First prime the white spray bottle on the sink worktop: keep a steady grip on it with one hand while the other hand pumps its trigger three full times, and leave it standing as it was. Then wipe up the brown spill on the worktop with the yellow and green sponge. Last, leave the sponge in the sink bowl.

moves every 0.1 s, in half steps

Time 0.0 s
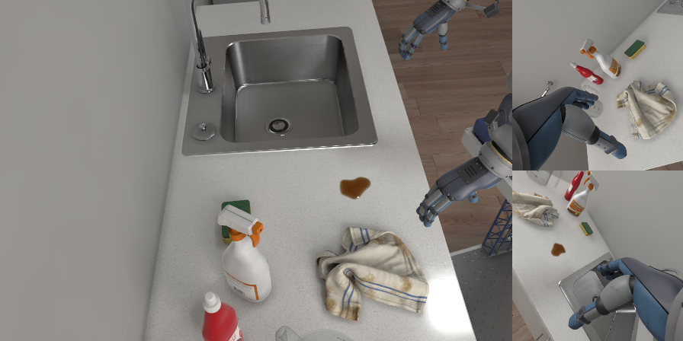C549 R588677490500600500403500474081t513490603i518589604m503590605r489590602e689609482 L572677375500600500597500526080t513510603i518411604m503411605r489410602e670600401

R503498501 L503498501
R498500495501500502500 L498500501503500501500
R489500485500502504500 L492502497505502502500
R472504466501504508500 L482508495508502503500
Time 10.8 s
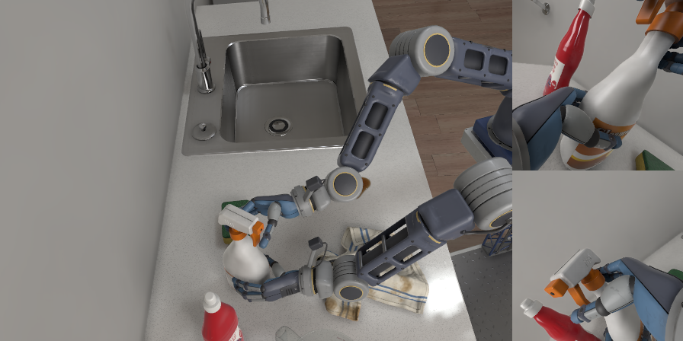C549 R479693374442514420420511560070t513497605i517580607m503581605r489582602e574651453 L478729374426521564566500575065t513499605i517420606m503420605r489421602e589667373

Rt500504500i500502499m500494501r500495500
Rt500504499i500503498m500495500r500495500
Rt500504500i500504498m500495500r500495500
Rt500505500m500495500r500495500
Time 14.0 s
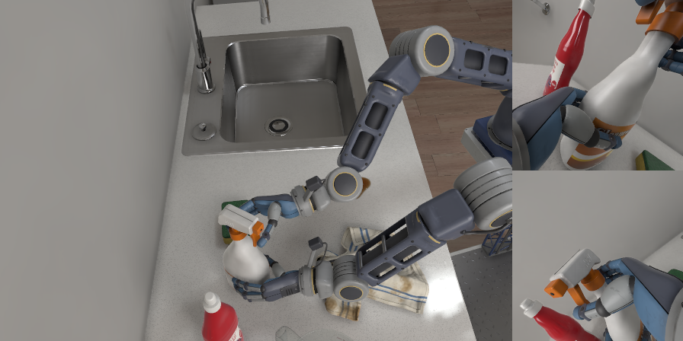C549 R479692375442514420420511560061t513501605i517575605m503575605r489575602e574651453 L478729374426521564566500575065t513499605i517420606m503420605r489421602e589667373

Rt500503500i500495500m500495500r500500501
Rt500499500i500499500m500495500
Rt499500500m500500501r500499500
Rt500512500i500493500m500497500r500499500
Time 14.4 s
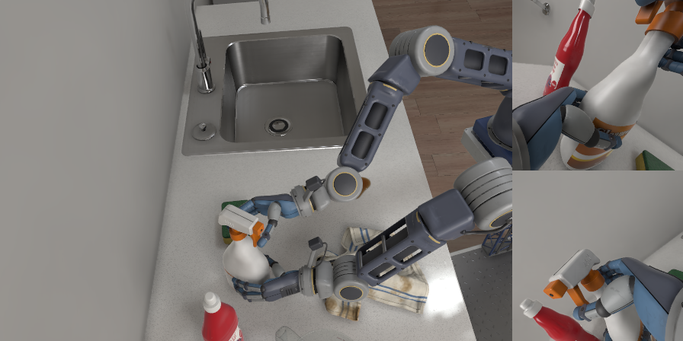C549 R479692375442514420420510560060t512501605i518574605m504573606r489575602e574651453 L478729374426521564566500575065t513499605i517420606m503420605r489421602e589667373

Rt501525498i500486499m500493499r500498500
Rt502533496i500481498m500490498r500495500
Rt503529496m500490498
Rt504527494i499477496m500485497r500493499
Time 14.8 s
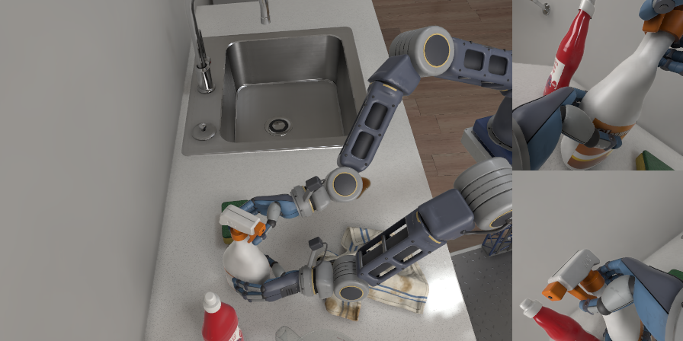C549 R479693374442514420421510560043t511514605i518569605m504570605r489572602e574651453 L478729374426521564566500575065t513499605i517420606m503420605r489421602e589667373

Rt505526492i499476495m500483497r500493499
Rr500493499
Rm500486498r500493500
Rt505523496i499485498m500491499r500496500
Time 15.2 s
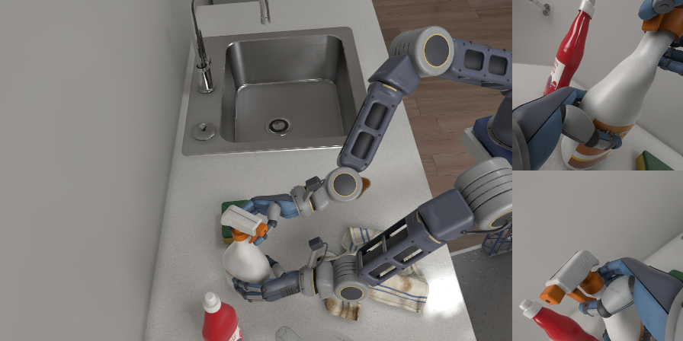C549 R479692375441514420421510560042t510511604i518566605m504566605r489569602e574651453 L478729374426521564566501575065t513499605i518420606m504420605r489421602e589667372

Rt502508500i500496500m500497500r500499500
Rt500499500i500502500m500502499r500502500
Rt500498500i500504500m500504499r500504500
Rt500499500i500504500m500504500r500505500
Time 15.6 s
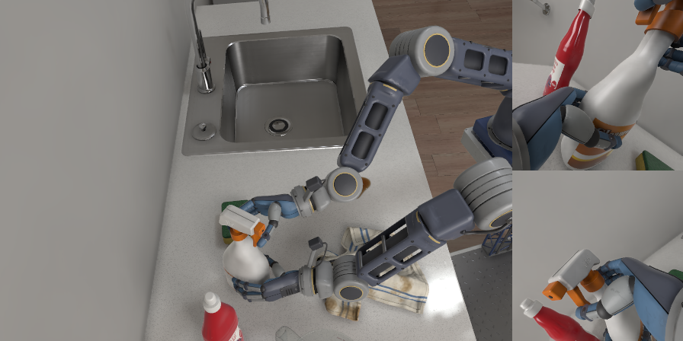C549 R479692374442514420420510560057t510502604i518572605m504572605r489574602e574651453 L478729374426521564566500575065t513499605i517420606m503420605r489421602e589667373

Rt501491500i500514500m500514500r500515500
Rt502489499i499514499m500517499r500518499
Rt502489499m500516499r500512499 Lt500476499i500514501r501505500
Rt502496500m500505500r500501500
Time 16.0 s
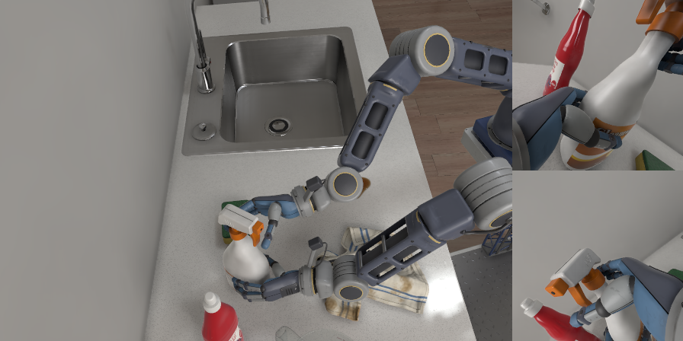C549 R480693374442514420420511560081t512491604i517586605m504590605r489590602e574651453 L478729375426521564566500575066t513499605i518421606m503420605r490421602e589667373

Ri500501500m500499500
hold
Rm500498500
Rt500501500r500499500
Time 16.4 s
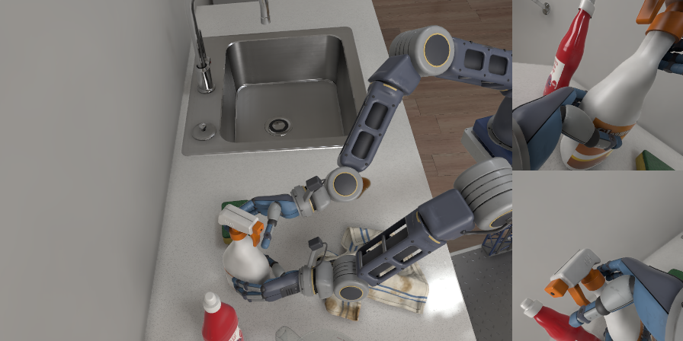C549 R479692374442514420420511560081t513492604i518587605m504587605r489587602e574651453 L478729374426521564566500575066t513499605i518421606m503420605r490421602e589667373

hold
Ri500499500
R503498503 Lt500482500i500511501m500506500r500504500
R509496511 Lt500494500i500504500m500502500r500501500
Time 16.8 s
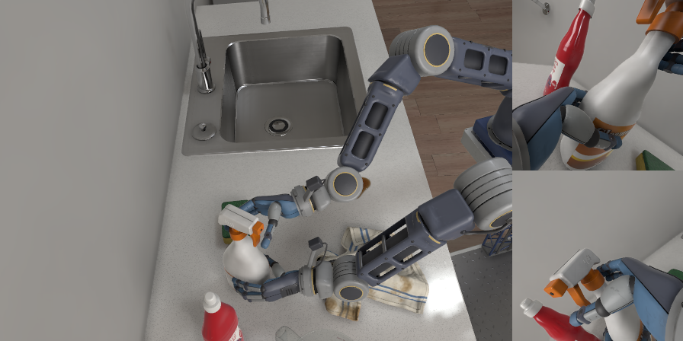C549 R480693375442514420420511560081t513493604i518586605m504587605r489587602e574651453 L478729374426521564566500575066t513499605i518420606m503420605r490421602e589667373

R519494522 Lt500501500i500499500m500499500r500499500
R531492541 Lt500503500i500497500m500497500r500497500
R539490555503500501500 Lt500504500m500495500r500496500
R535492555509496500500 Lt500510498i500494499m500491500r500490500
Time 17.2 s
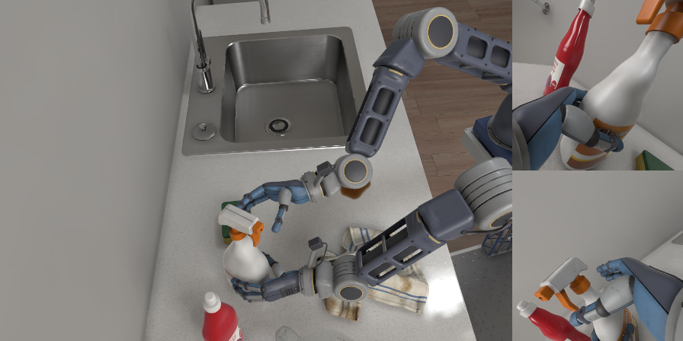C549 R486691384442515420420509560081t513493604i518586605m504587605r489587602e576645460 L478729374426521564566500575074t513503604i518417606m503416605r490417602e589667373

R525498546516494497500 Lt500508499i500494499m500493500r500492500
R508506534524490496500 Li500495499
R497510523529488496500 Lr500498500
R490514517533488494500 L507494497r500499500
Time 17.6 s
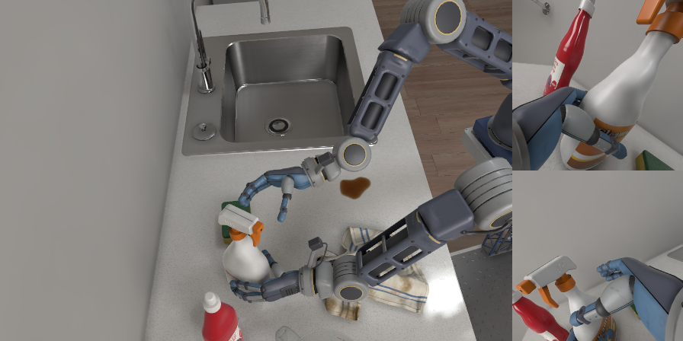C549 R487694390449531420416501555081t513493604i518586605m504587605r489587602e580639465 L478729374426521564566500575080t513511603i518411604m503410605r490410602e589667372

R489514516533486494500 L514490492
R489514516533486494500 L521486482
R488514516534486494500 L528484479
R489512514534488494500 L534482472
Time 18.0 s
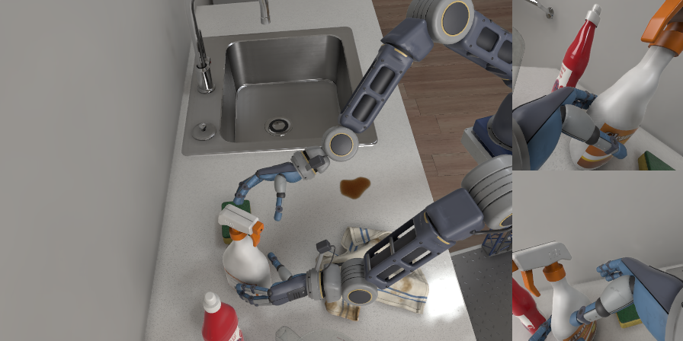C549 R484698394458553426411493545081t513493604i518586605m504587605r489587602e582636462 L483726370426521564566500575080t513511603i518411604m503410605r490410602e591663370

R489514516535488496500 L539478470
R489514516533486496500 L543476468
R489514516533486494500 L544470472
R489516516533488494500 L548464481497502497500
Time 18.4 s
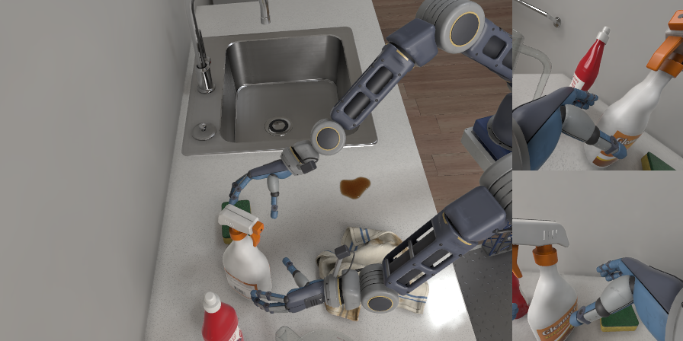C549 R482702397468571437407487533081t513493604i518586605m504587605r489587602e584634454 L491721364426521564566500575080t513510603i518411604m503410605r490410602e596656367

R489516514534488494500 L553458487494504496500
R488518516534488494500 L559452494492504497500
R486520517533486496500 L560450498491504495500
R484526524533486496500 L560448502493504494500
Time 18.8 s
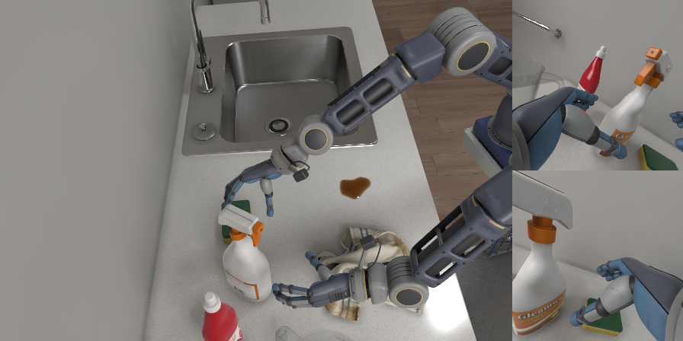C549 R479707401476586454403484520081t513493604i518586605m504587605r489587602e586637441 L503712363429527565568502574080t513510603i518411604m503410605r490410602e604642367

R482530528533488496500 L561448504493504494500e548438505
R479532527533488494500 L561448504491504495500e551440506
R478536529533488494500 L559448505491504495500
R478540534531488495500 L557450506491504495500
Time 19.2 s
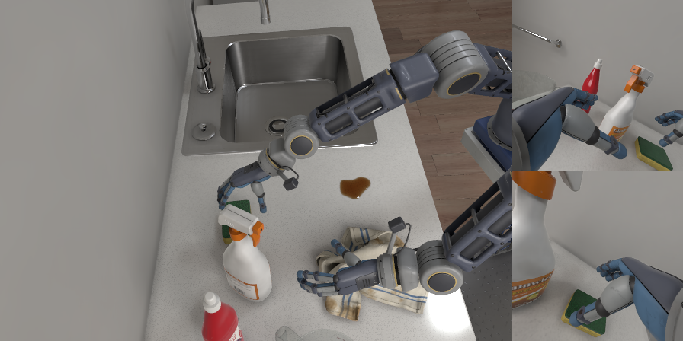C549 R474715408483595474401485507081t513493604i518586605m504587605r489587602e583645434 L516701364432534565570504572080t513510603i518411604m503410605r490410602e614629369

R476544535531488495500 L554452505491504495500
R472544536529488496500 L547458503494504496500
R475542533527490497500 L540466502494502496500
R482532528521492497500 L529474502
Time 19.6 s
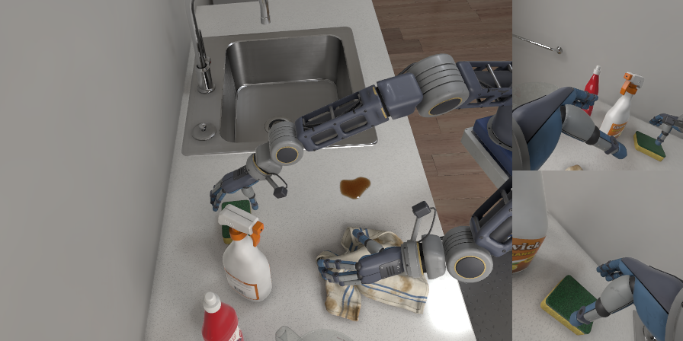C549 R469725415488599493401488496081t513493604i518586605m504587605r489587602e578656433 L525693364434539564571505570080t513510603i518411604m503410605r490410602e624619373

R490520517513494499500 L521480502497502499500
L512490501
hold
R503498501
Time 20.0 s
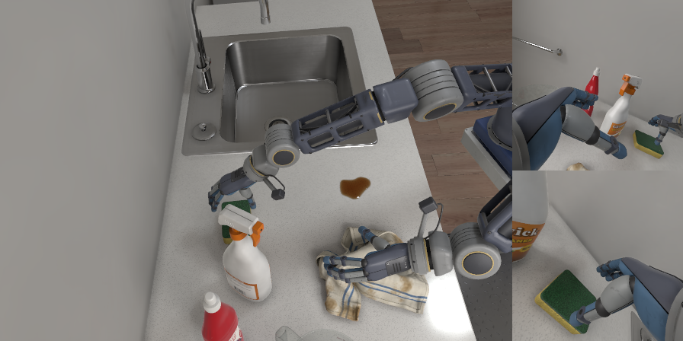C549 R467727417488599497401488493081t513493604i518586605m504587605r489587602e576660433 L527692364434540564571505570080t513510603i518411604m503410605r490410602e627617374

hold
Rt500497499i500503499m500503500r500504500
R503506501
R502518499
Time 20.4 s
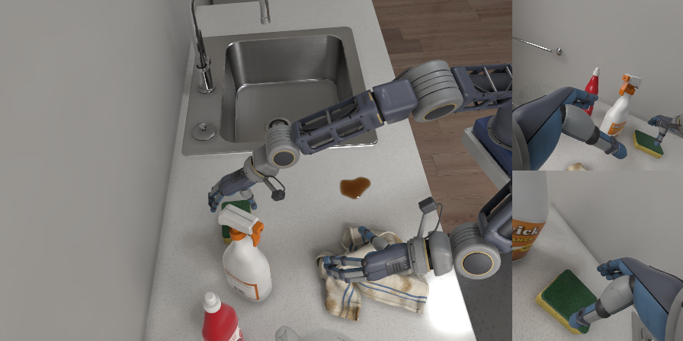C549 R467728417488599497401488493081t513490603i518588604m504589605r489590602e576660433 L527692364434540564572505570080t513510603i518411604m503410605r490410602e627617374

R502536499
R502548499t500499500
R503552501
R502546499
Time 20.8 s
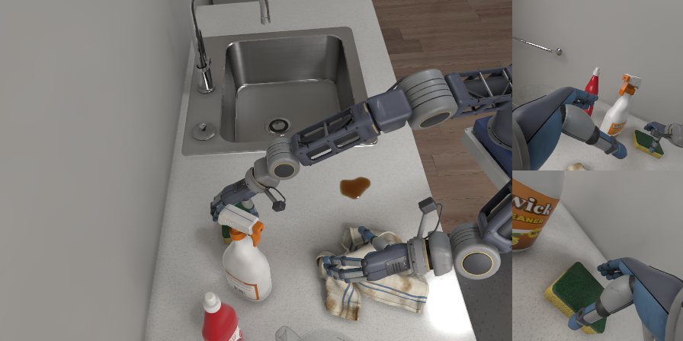C549 R467738416488599497401488493081t513489603i518589604m504589605r489591602e574665433 L527692364434540564572505570080t513510603i518411604m503410605r490410602e627617374

R504536498
R503524501
R503512501
hold
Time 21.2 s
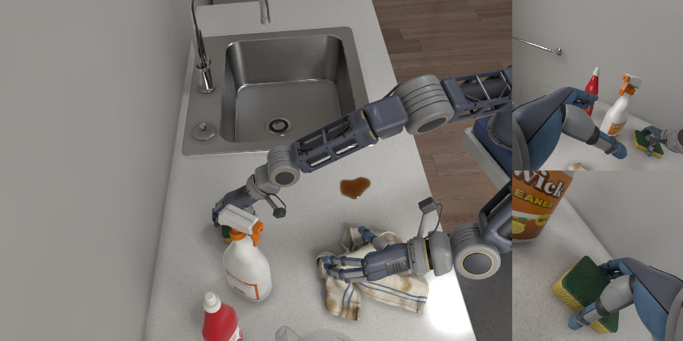C549 R467743416488599496401488493081t513489603i518589604m504589605r489591602e573668433 L527692364434540564572505570080t513510603i518411604m503410605r490410602e627617374

hold
hold
hold
hold
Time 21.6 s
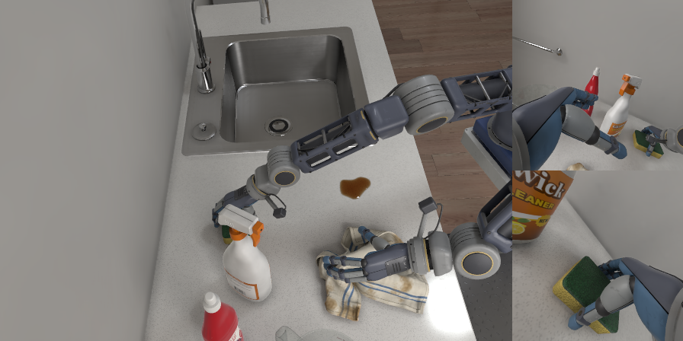C549 R467743416488599496401488493081t513489603i518589604m504589605r489591602e573668433 L527692364434540564572505570080t513510603i518411604m503410605r490410602e627617374

hold
hold
hold
hold
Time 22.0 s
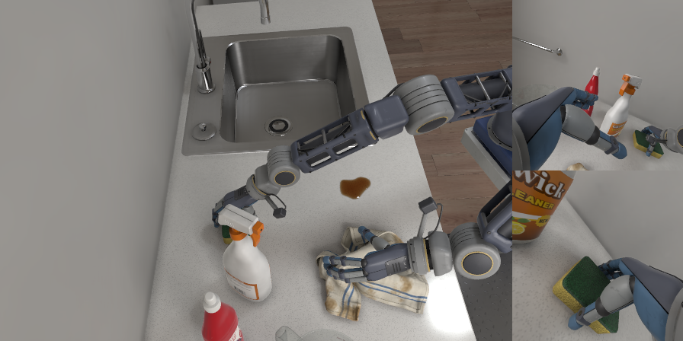C549 R467743416488599496401488493081t513489603i518589604m504589605r489591602e573668433 L527692364434540564572505570080t513510603i518411604m503410605r490410602e627617374

Rt500504501i500498501m500497500r500497500
Rt500517501i500483501m500487500r500487500
Rt500516501r500488500
Rt500513500i500487500m500488500r500489500
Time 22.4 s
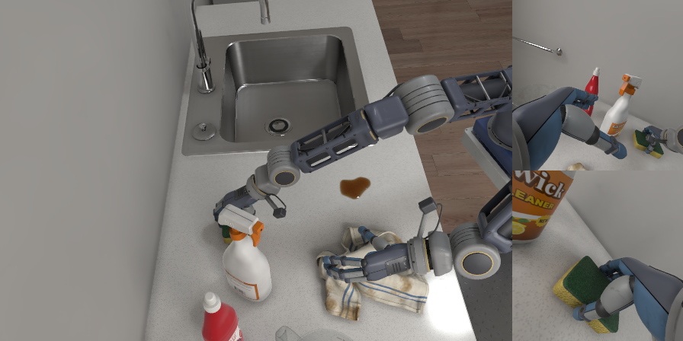C549 R467743416488599496401488493064t513500604i518576605m504578605r489579602e573668433 L527692364434540564572505570080t513510603i518411604m503410605r490410602e627617374

Rt500502500i500493500m500488500r500489500
Rt500499500i500493500m500489500r500489500
Rm500495500r500494500
Ri500494500m500495500r500495500
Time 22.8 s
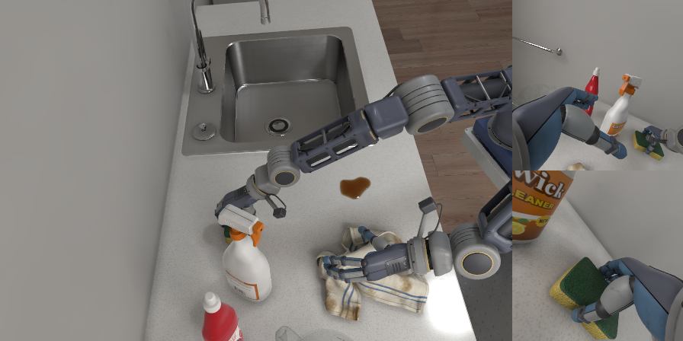C549 R467743416488599497401488493061t514497604i518571605m504570605r489571602e573668433 L527692364434540564572505570080t513510603i518411604m503410605r490410602e627617374

Rt499508501i500497500m500499500r500494500
Rt499516501i500494500m500497499
Rt500524500i500490499m500495499
R503488503t500523499
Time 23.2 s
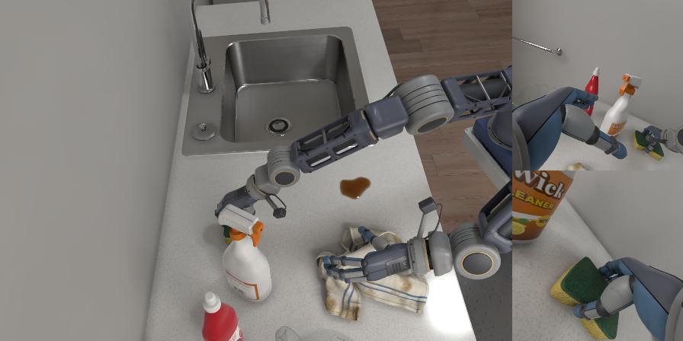C549 R467743416488599497401488493050t514505605i517567605m504568605r489568603e573668433 L527692364434540564572505570080t513510603i518411604m503410605r490410602e627617374

R505474502t500521499i500490499m500494499r500495499
R519464509500502500500t500519498i500489499m500493499r500493499
R540462517501506497500t500518498i500489499m500492499r500492500
R567470529500508496500t500517497i500489498m500492499r501492500
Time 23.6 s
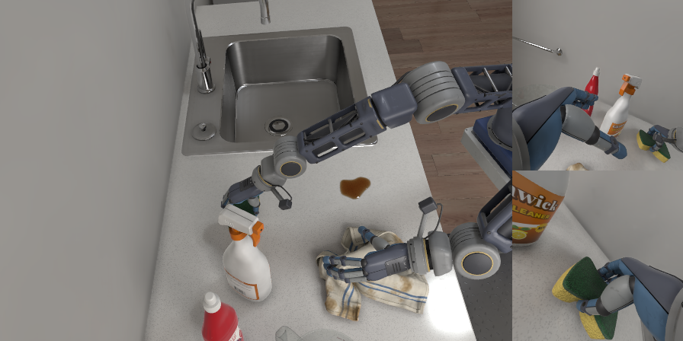C549 R473736419489599497401489496040t514511605i517563605m504564605r489564603e576660432 L527692364434540564572505570080t513510603i518411604m503410605r490410602e627617374

R589486539500510496500t500515498i500491499r501492500
R603496545502510495500t499511499i500493499m500495500r500493499
R605500546501510493500t499507499i500495500r500497499
R604500548501510493500t498506499i500496500m500497500r500497499
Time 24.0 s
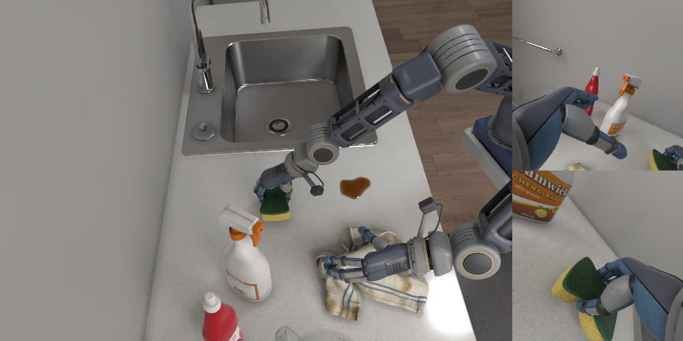C549 R494736428493600498400493503041t514509605i517562605m503562605r489562603e586641433 L527692364434540564572505570080t513510603i518411604m503410605r490410602e627617374

R605500546501512493500t498505500i500496500
R605500546501512493500t499506500i500496500m500498500r500498499
R603500546501512493500t499507500i500496500
R602502547501510493500
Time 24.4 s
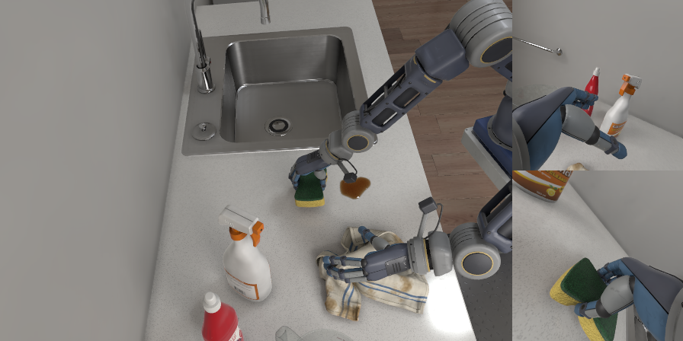C549 R516736437497600499401497512046t514505605i517564606m503562606r489563602e595629436 L527692364435540564572505570080t513510603i518411604m503410605r490410602e627617374

R600504544502510495500t499510500i500495499r501499500e533460525
R581520535500508496500m500497499e513478525
R554538524500506496500t499512500e490502517
R528544514t499514499i500494499m500496499
